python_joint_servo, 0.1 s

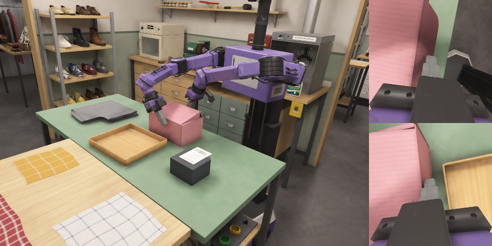R joints 81 16 95 48 -37 -101 -43, 606 -51 96, -22 46 -86, 96 25 -11, 0. L joints 106 18 70 106 -66 -55 20, 427 -90 123, 7 -41 -91, -98 -19 1, 0. Torso joints 779. Base. Camera 1216 920 607, -55 -73 -41, -81 59 5
right.servo_j([1.414, 0.282, 1.661, 0.842, -0.640, -1.755, -0.743])
right.gripper.move(0.000)
left.servo_j([1.841, 0.318, 1.224, 1.847, -1.159, -0.962, 0.345])
left.gripper.move(0.000)
torso.move(0.779)
base.move(0.000, 0.000, 0.000)

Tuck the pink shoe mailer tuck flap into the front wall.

right.servo_j([1.413, 0.285, 1.660, 0.851, -0.639, -1.756, -0.738])
left.servo_j([1.876, 0.332, 1.264, 1.828, -1.086, -1.021, 0.323])
